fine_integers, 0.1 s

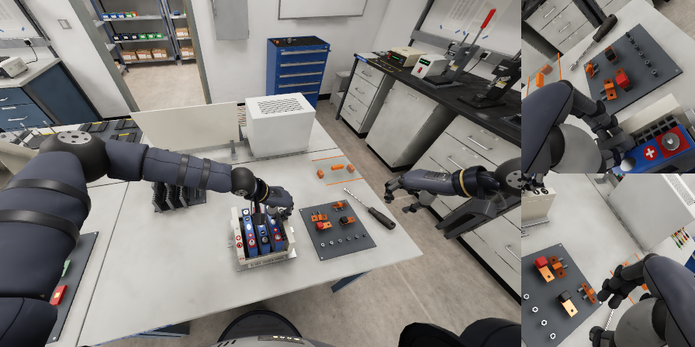R 390 -400 243, 0 0 -100, 82 57 0, 27, tips 15 26 124, 24 68 125, 6 68 125, -10 40 66, -21 39 60. L 430 -85 128, -3 -4 -100, -20 98 -4, 8, tips 15 -33 124, 24 -55 126, 7 -56 125, -10 -43 56, -22 -42 50. Base. Camera 129 -5 676, 67 -4 -74, -5 -100 0
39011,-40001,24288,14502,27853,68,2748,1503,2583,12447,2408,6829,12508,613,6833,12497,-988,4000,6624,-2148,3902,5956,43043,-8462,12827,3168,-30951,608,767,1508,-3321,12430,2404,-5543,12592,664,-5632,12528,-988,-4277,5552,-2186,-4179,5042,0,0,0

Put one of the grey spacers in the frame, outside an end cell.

39012,-40003,24286,14502,27853,65,2796,1489,2525,12438,2412,6833,12506,614,6837,12494,-988,3998,6630,-2129,3904,5965,43040,-8408,12820,3167,-30941,601,1057,1508,-3121,12430,2404,-5743,12592,664,-5832,12528,-1004,-4257,5567,-2134,-4136,5080,0,0,-2
